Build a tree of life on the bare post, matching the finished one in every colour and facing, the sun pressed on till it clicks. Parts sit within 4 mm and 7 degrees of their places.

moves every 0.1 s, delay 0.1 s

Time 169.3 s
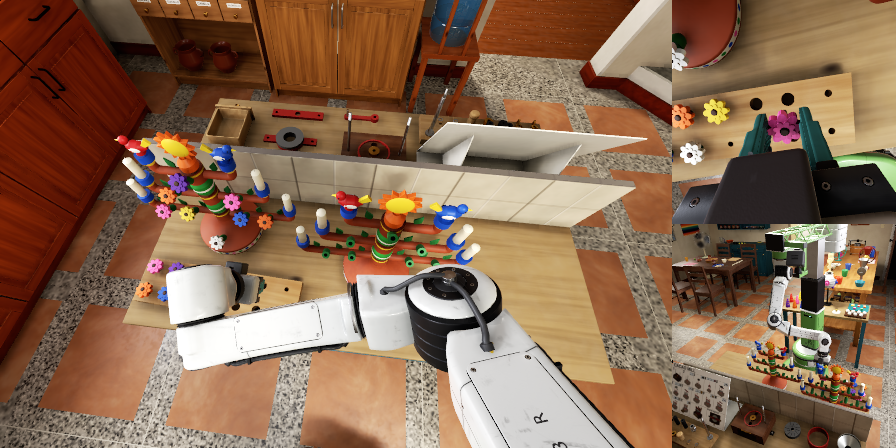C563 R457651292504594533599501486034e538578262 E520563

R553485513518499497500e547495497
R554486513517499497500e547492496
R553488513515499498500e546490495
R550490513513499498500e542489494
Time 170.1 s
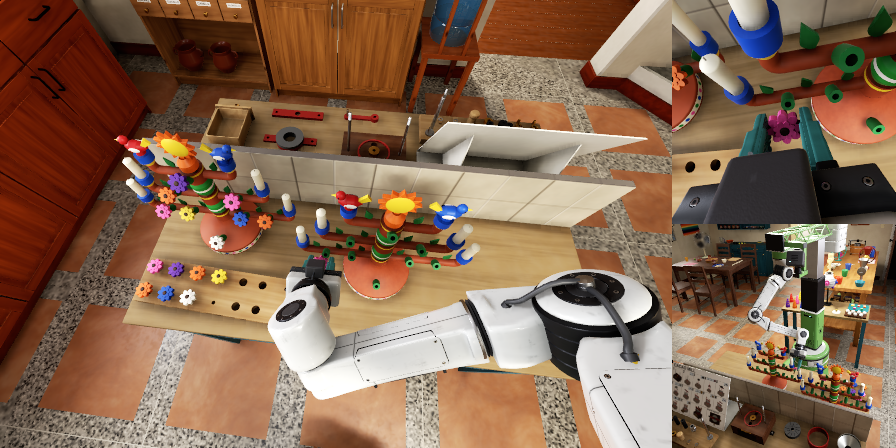C563 R495642301507572569599500489034e570573259 E520563

R500500500500500500500
hold
hold
R500501501
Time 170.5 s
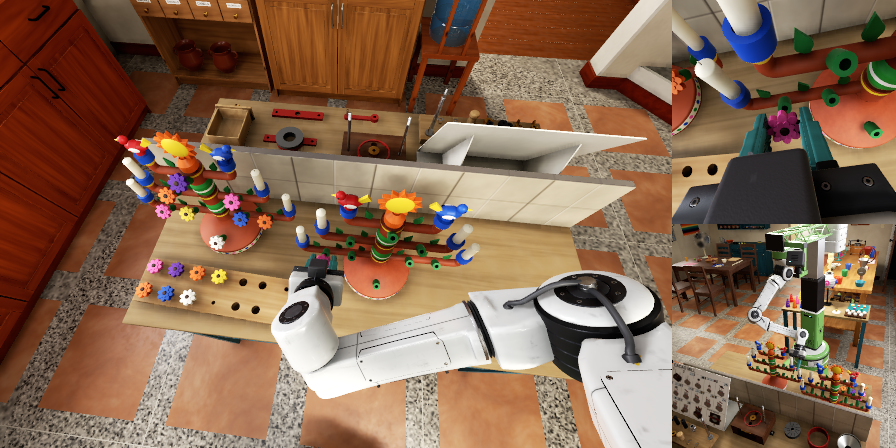C563 R495642302508571570599500489034e571573259 E520563

R501502503
R501503504
R501503504
R500504504
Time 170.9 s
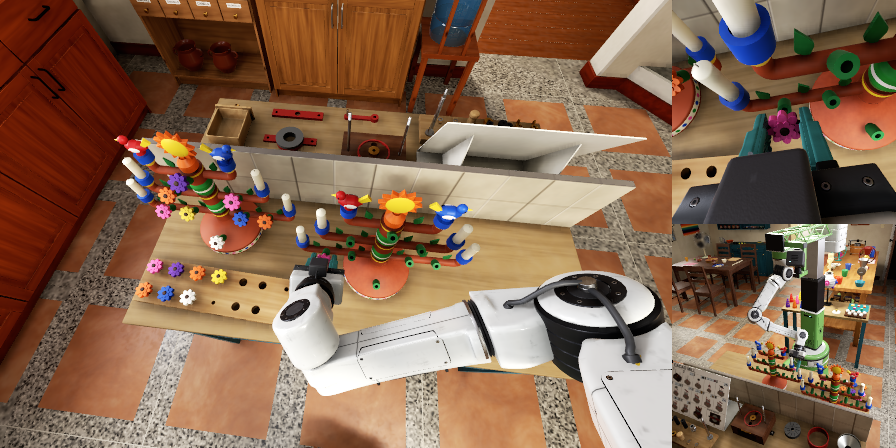C563 R496642303508571570599500489034e571573259 E520563

R500504504
R500504504
R501504504
R501504504
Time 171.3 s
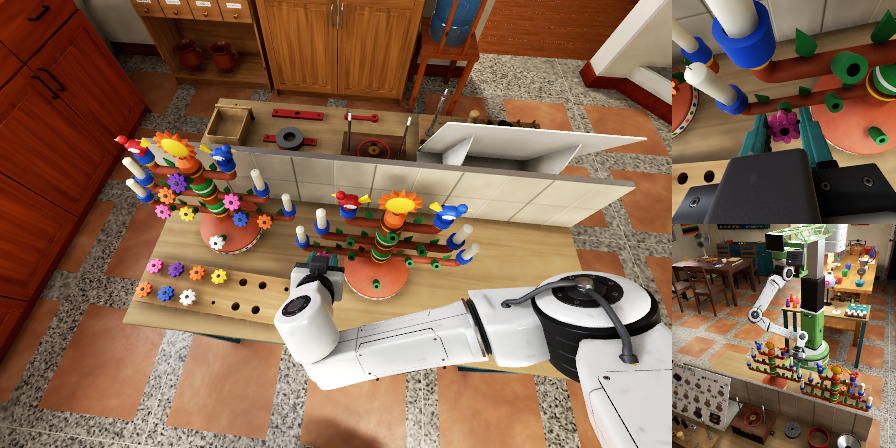C563 R496644305508571570599500489034e570574259 E520563

R501503504
R500502502
R500501501
hold
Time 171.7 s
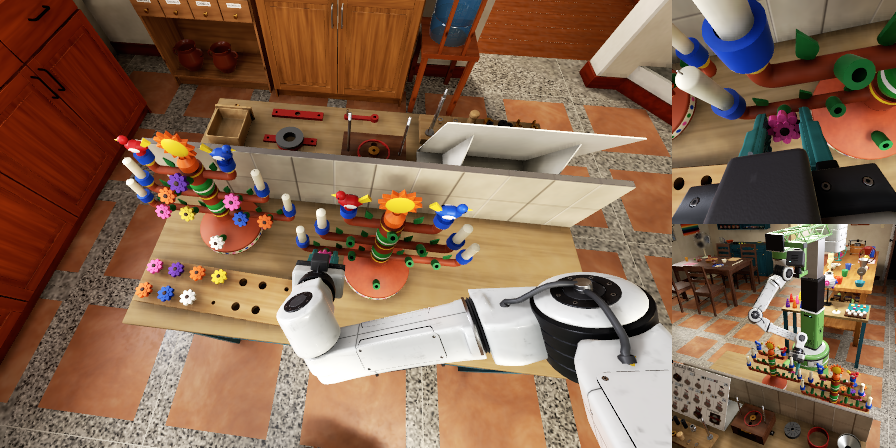C563 R496646306508571570599500489034e570574259 E520563

hold
R500500500
R500500500500500500512
hold
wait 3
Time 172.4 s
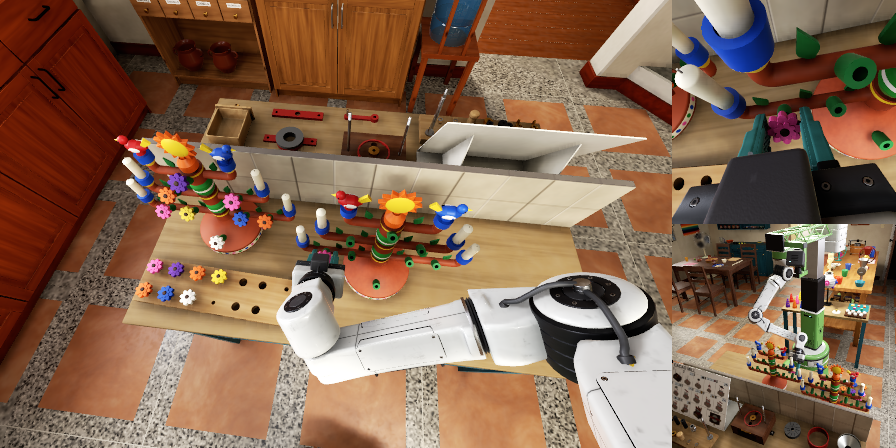C563 R496646306508571570599500489040e570574258 E520563

hold
hold
R500496496e500497502
R499490490e502496502
R497487488499500500500
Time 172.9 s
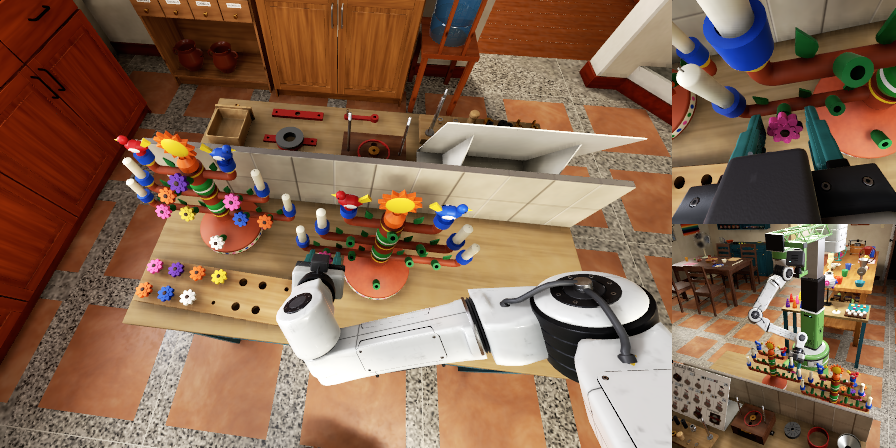C563 R496645305508571570599500489046e570574259 E520563

R496489488497500500500
R486492489493501501500
R471494488489501501500e480503506
R458498489485502502500e466505510
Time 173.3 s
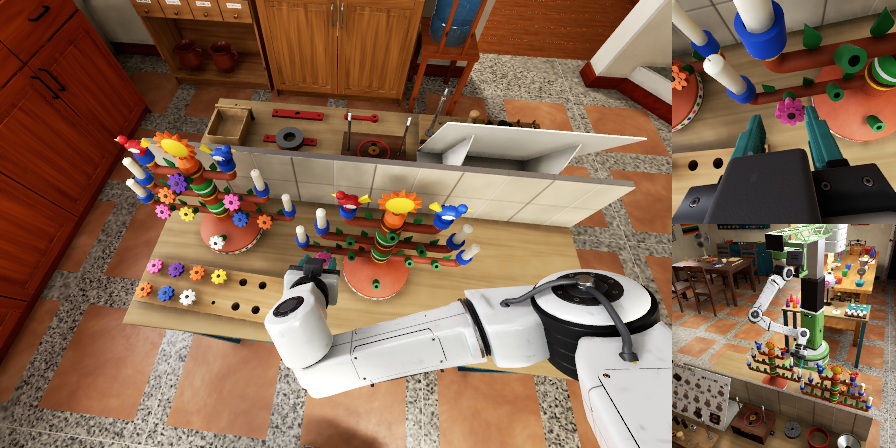C563 R492641300507576565599500488046e570573259 E520563

R451503491483502502500e458506510
R448509495482502502500e454505509
R447512499482501502500e451502508
R447514502483501503500e450500506
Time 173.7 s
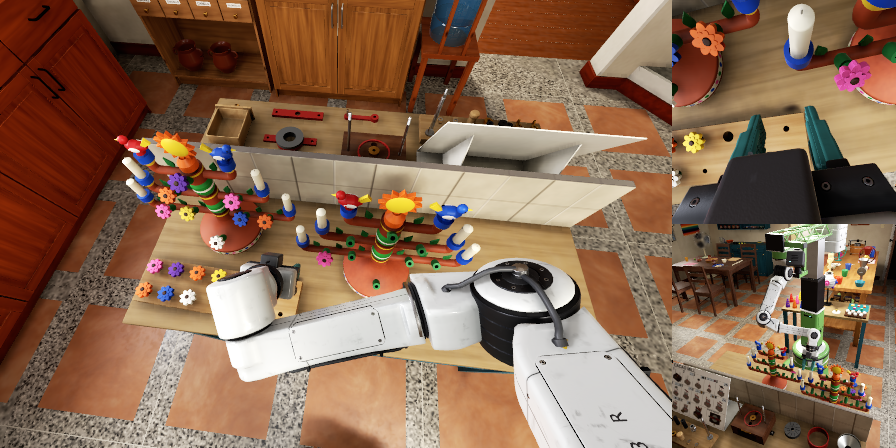C563 R471643297507589545599500486046e553575263 E520563

R448514503483501503500e449497505
R449514504484501503500e447494503
R449514505485500503500e444491501
R450513504486500503500e441488497
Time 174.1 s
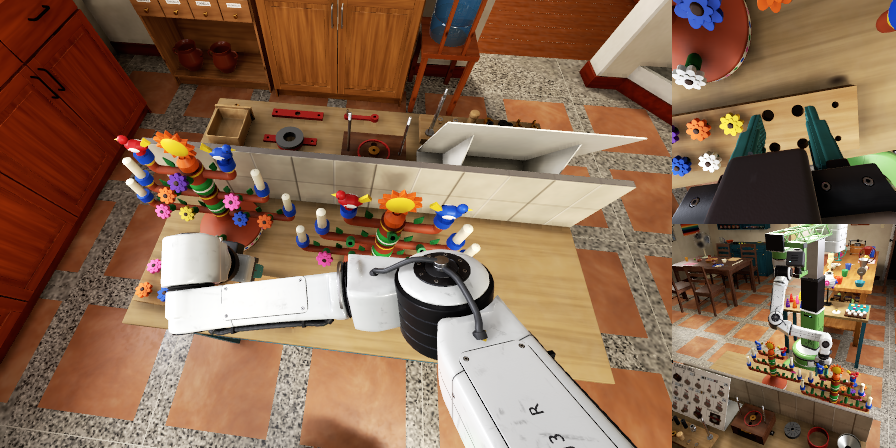C563 R450649299504598522599499484046e531574265 E520563

R451511503486500503500e438486493
R461508501488500502500
R476505500491501502500
R490503500495501501500
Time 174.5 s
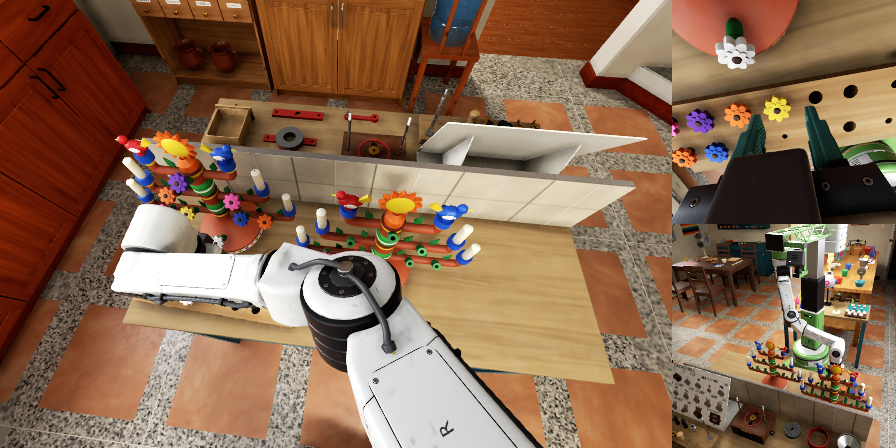C563 R432654299501600503599499484046e507569263 E520563

R497501501498500501500
hold
hold
hold
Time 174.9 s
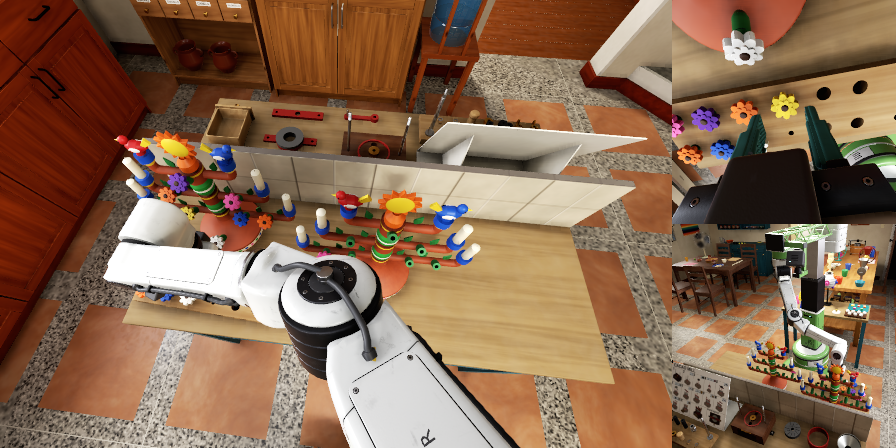C563 R430654299500600499599500484046e502568261 E520563

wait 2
R501500499
hold
R501500500
hold
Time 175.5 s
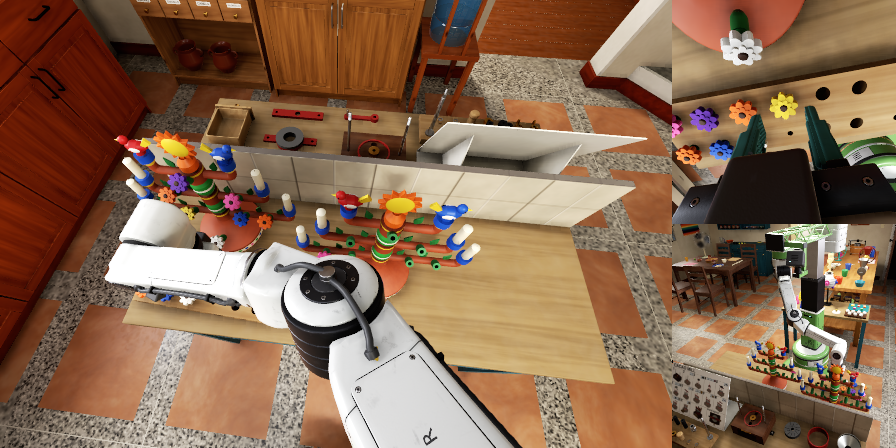C563 R430654299500600500599500484046e502568261 E520563

hold
R500501500
R500506499
R500513499
R500517499
R499518499
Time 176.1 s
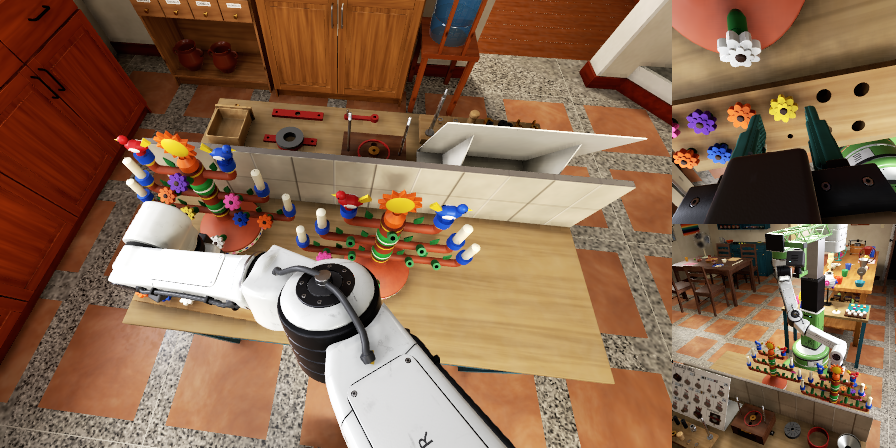C563 R431657299500600500599500484046e501569260 E520563

R500517499
R500515500
R500511500
R500508500
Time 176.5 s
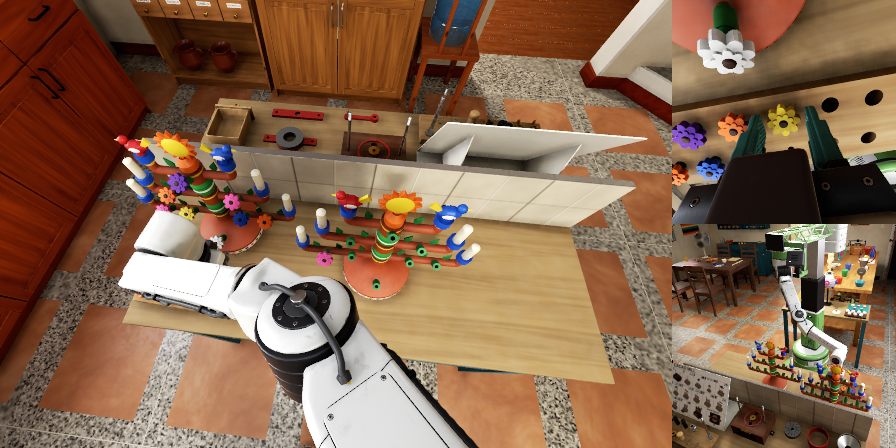C563 R430664299500600499599500484046e495570256 E520563

R500505500
hold
hold
R500499500501500500483
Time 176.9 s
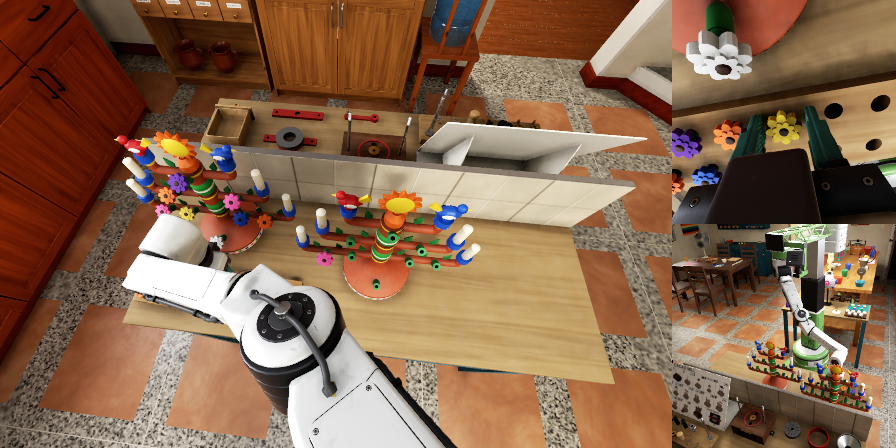C563 R430667299500600500599500484046e493571254 E520563

hold
R500500499500500500500
hold
hold
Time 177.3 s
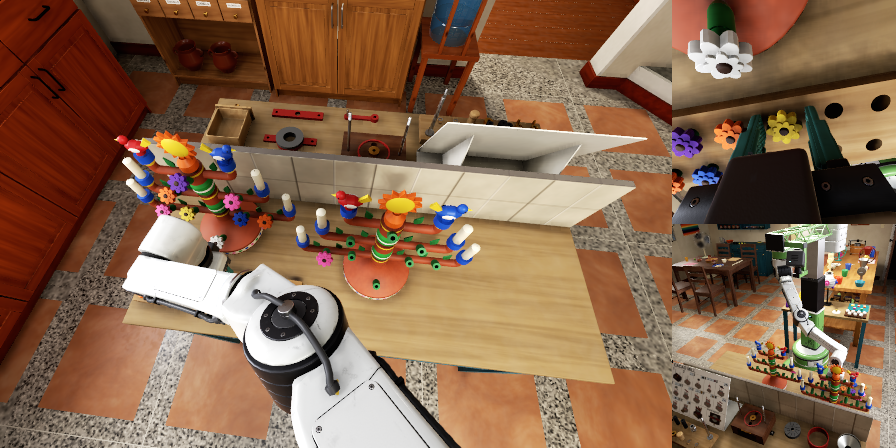C563 R430667299500600500599500484046e494571254 E520563

hold
hold
hold
R500498500500500500494
R500493500
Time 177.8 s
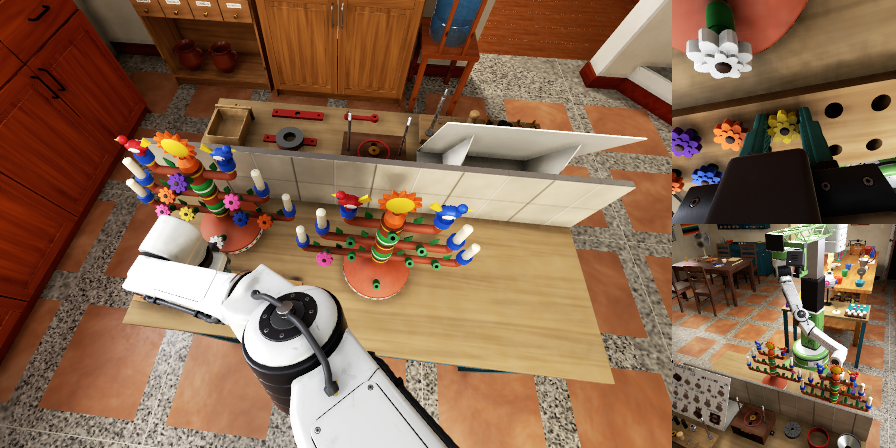C563 R430667299500600500599500484034e493571254 E520563

R501487500
R503485501
R507485500501499500500e521498515
R519486500503497499500
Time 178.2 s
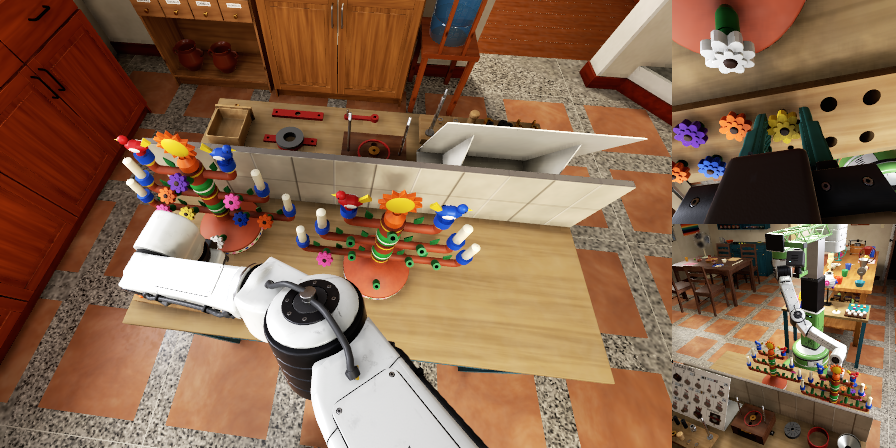C563 R431662299500600500599500484034e498571257 E520563

R533487499504495499500
R544487497506494499500
R549486495508494499500e567510510
R550484494509494499500e565507505
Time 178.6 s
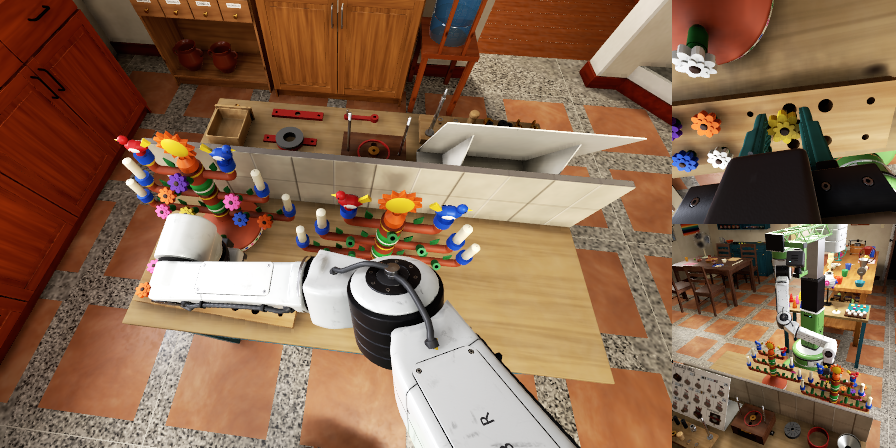C563 R445656299501600508600500491034e518574263 E520563

R550484493510494499500e562505500
R549483492511495499500e560505495
R549483491512496500500e558503492
R549482491513497500500e556501489
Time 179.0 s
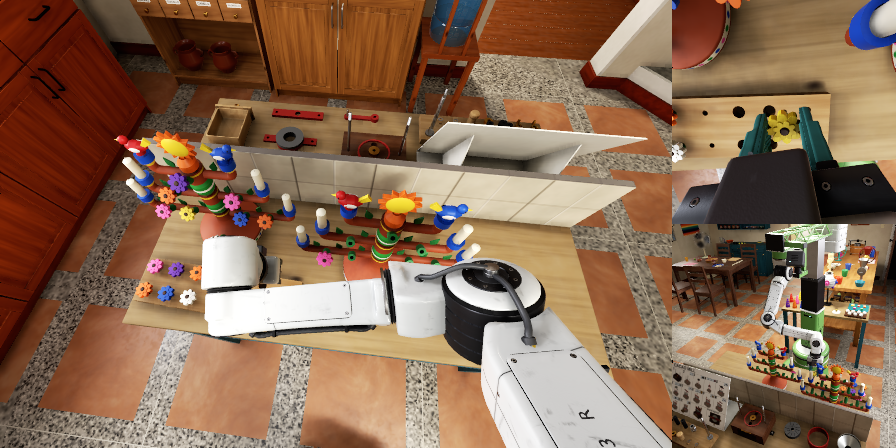C563 R466649296500597524600500498034e545576264 E520563

R549481491515498499500e553498486
R549481492516500499500e550497484
R550482494517502499500e547496482
R551487499517505499500e543496481
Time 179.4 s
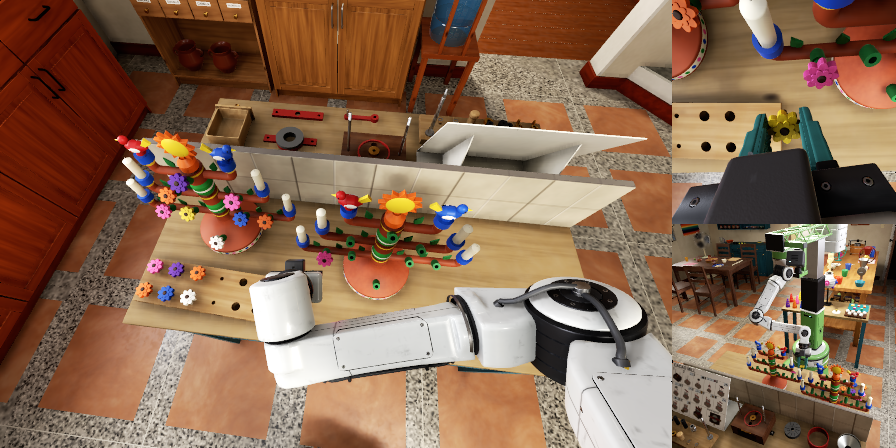C563 R486641292500590544600500500034e568576258 E520563

R550492505516507499500e537496481
R545501515515508499500e528497483
R537508521514507499500e518499486
R524509519511504499500
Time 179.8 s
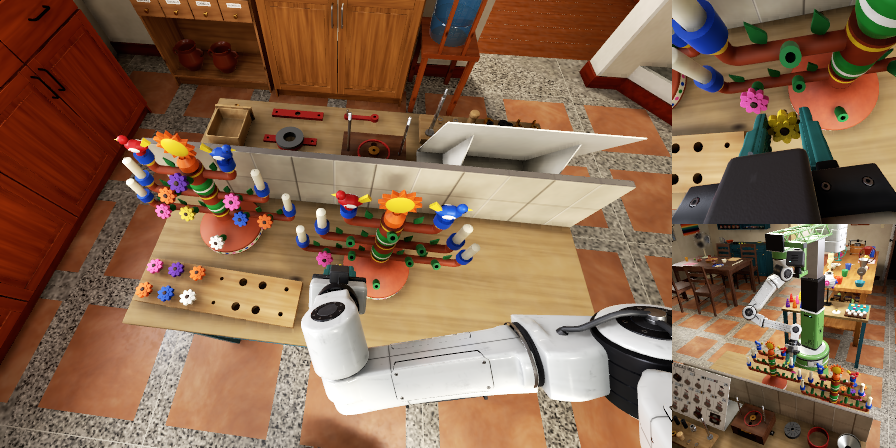C563 R506639296506578563600500491034e583574250 E520563

R511506512508501499500
hold
hold
hold
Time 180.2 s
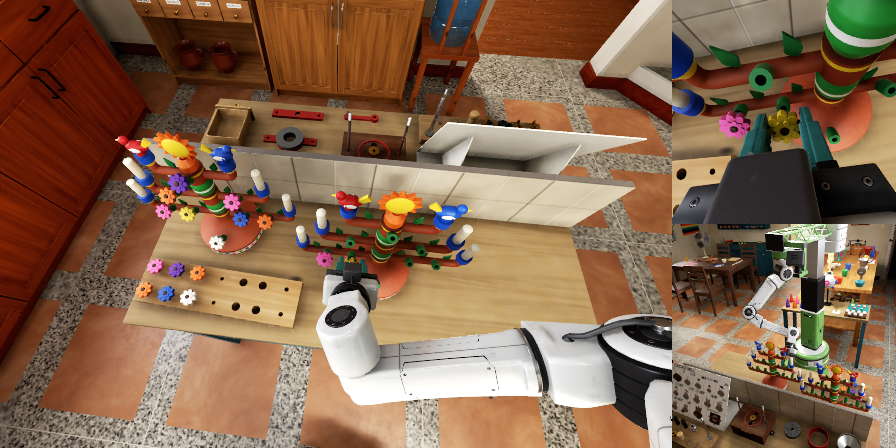C563 R511642300508571570599500489034e585575248 E520563

hold
hold
hold
R499500501
hold
R500500500
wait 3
R500501501
R500502502501500499500
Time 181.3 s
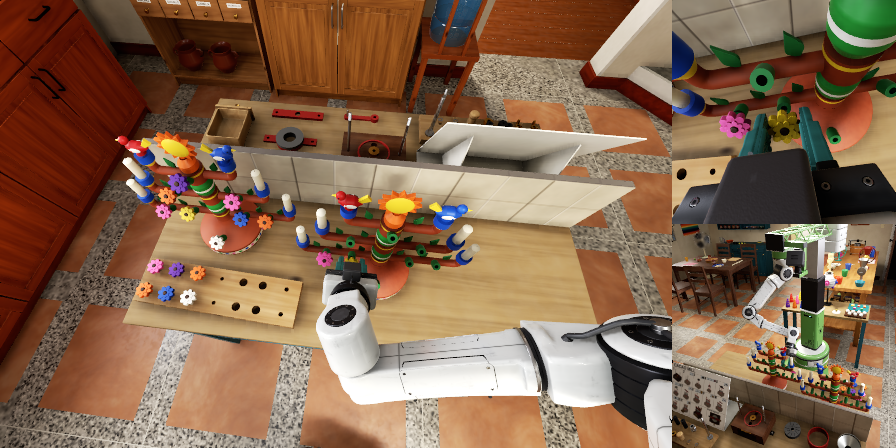C563 R510642300508571570599500489034e585575248 E520563

R500503503
R500503504
R501504504
R501504504
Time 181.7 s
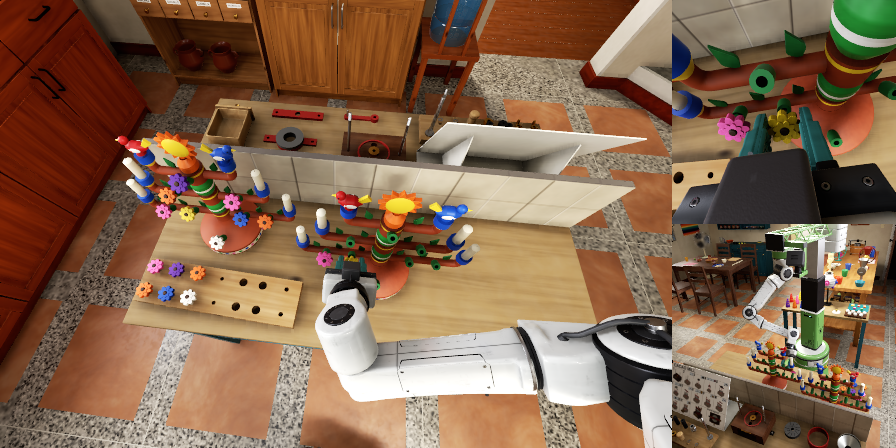C563 R510643302508570570599499489034e585576248 E520563

R500504504
R500504504
R500504504
R501503504
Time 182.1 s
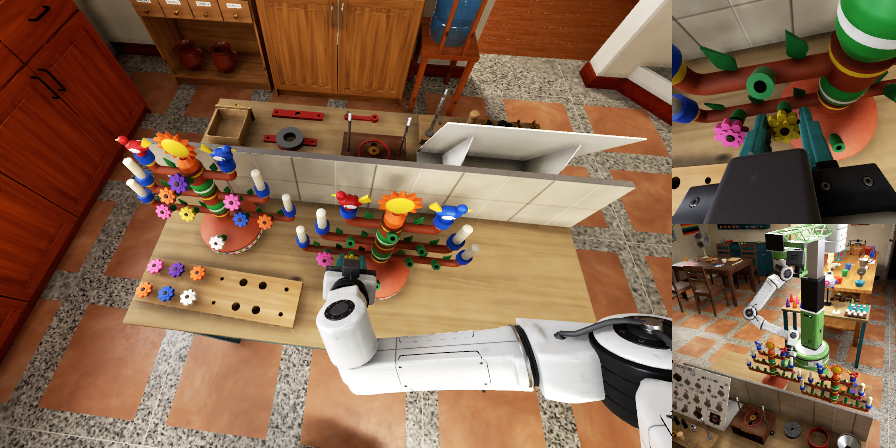C563 R511645303508571570599499489034e584576248 E520563

hold
hold
R500500500500500500512
hold
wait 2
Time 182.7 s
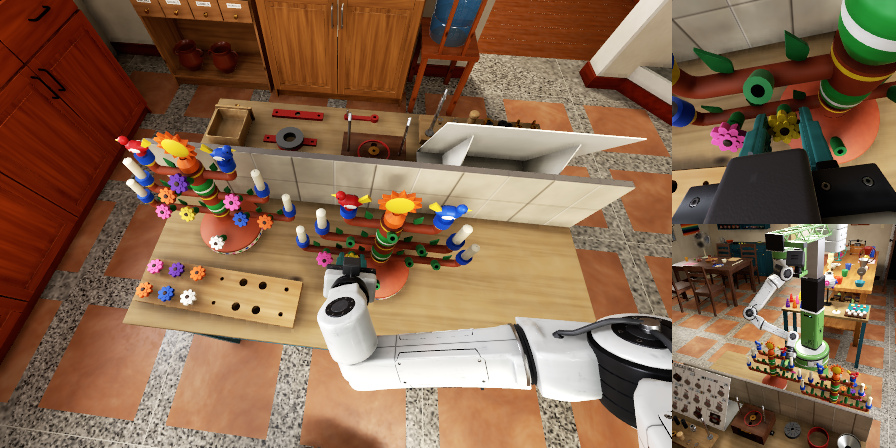C563 R511646304508571570599499489034e584576248 E520563

hold
hold
hold
R500496496
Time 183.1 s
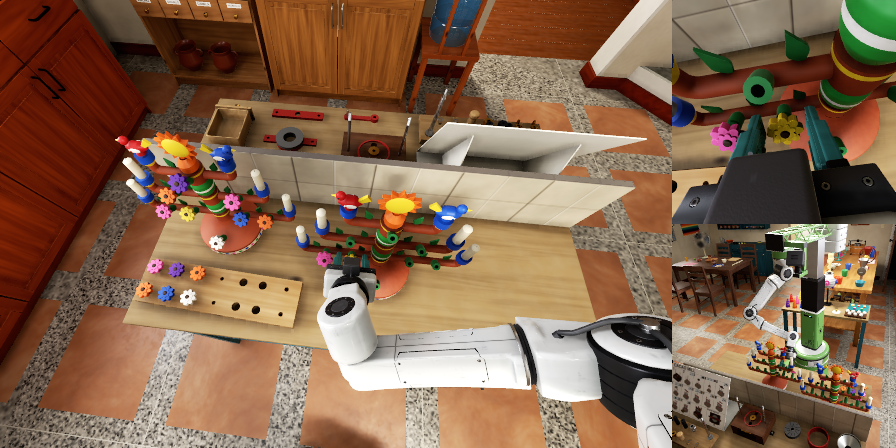C563 R511646304508571570599499489046e584576248 E520563

R499490491e503497501
R498488487499500500500e503497501
R497490487498501500500e502499501
R494495483495502501500e498503499
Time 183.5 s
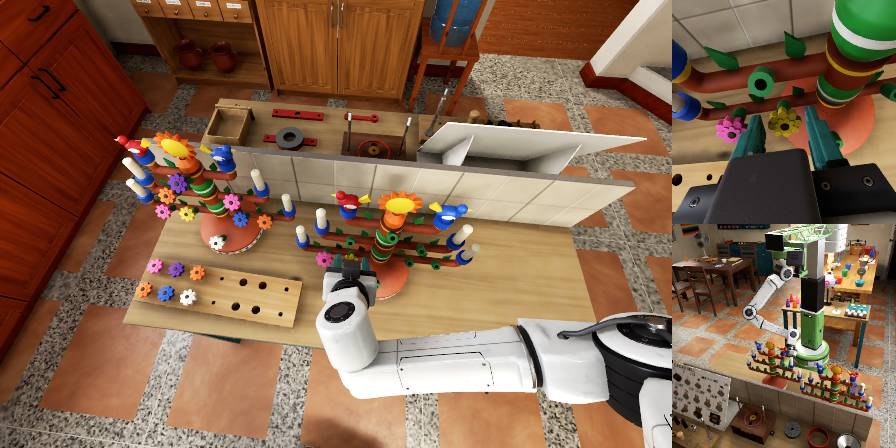C563 R510643301508571570599499489046e585575248 E520563

R488501477491503501500e492508498
R484506473487503502500e489511497
R483508473485502502500e489510498
R483510473484500502500e491508498
